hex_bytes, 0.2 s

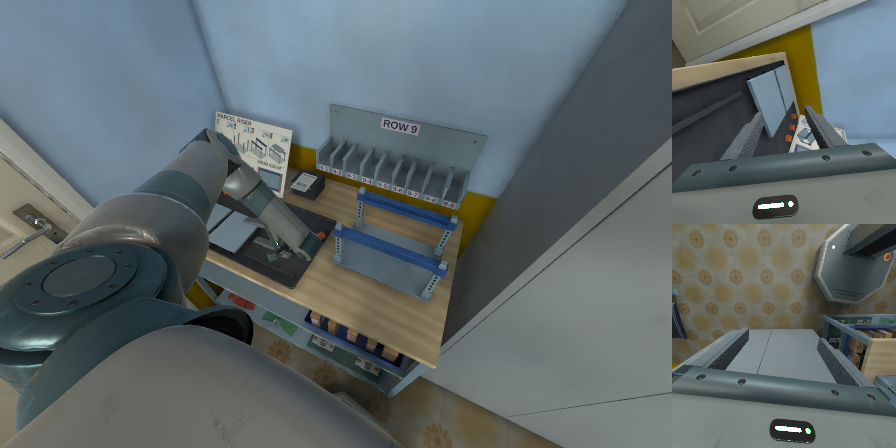R 581 533 -105, 0 100 0, -82 0 57, 128. L -294 680 564, -81 32 49, -23 -94 24, 76. Base. Head 34 49. Camera 1575, 0 75 66, 100 0 0

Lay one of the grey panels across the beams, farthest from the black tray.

8008008008008008000008407CF90178687F74F670800800800800800
